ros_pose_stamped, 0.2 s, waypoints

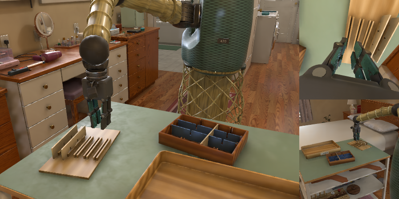R 925 -463 108, 0 0 -100, -22 -97 0, 22. Camera 1672 -229 500, -92 -9 -38, -10 100 -1
pose: {position: {x: 0.9249, y: -0.4633, z: 0.1085}, orientation: {x: -0.994, y: 0.112, z: 0.000, w: 0.001}}
gripper: {position: 0.0220}

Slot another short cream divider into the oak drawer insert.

pose: {position: {x: 0.9400, y: -0.5715, z: 0.1010}, orientation: {x: -0.997, y: 0.073, z: 0.000, w: -0.001}}
